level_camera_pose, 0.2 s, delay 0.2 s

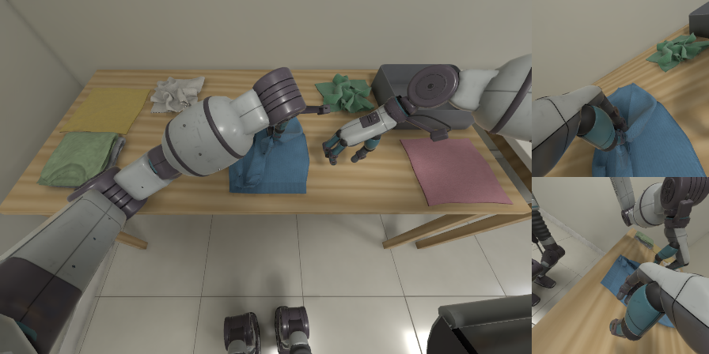R 239 495 355, 0 100 1, -100 0 -3, 44, tips 22 26 154, 30 90 155, 6 91 154. L 32 477 439, 0 100 0, 12 0 -99, 0, tips 19 -48 153, 32 -61 155, 6 -64 155. Base. Head -6 60. Camera 1381, 0 86 50, 100 0 0
R560624339500600501400500497044t500500500i500500500m500500500 L508619360500600500512500401000t500500500i500500500m500500500 B500500500 E500500

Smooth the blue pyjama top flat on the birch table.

R560624339500600501400500497045t499499500i500499500 Lt505471488i496519491m501509496
